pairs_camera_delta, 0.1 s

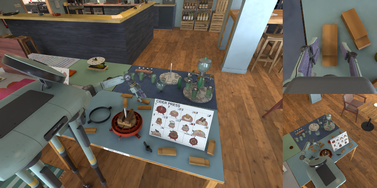R 8 40 1424, 54 80 28, -47 56 -69, 56. Base. Camera 952, -4 -79 -62

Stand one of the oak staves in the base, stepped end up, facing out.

position x=+0 y=+8 z=+6 rotation rx=+0.2 ry=+0.3 rz=+0.2 | base forward=+0 left=+0 turn_left=+0.0
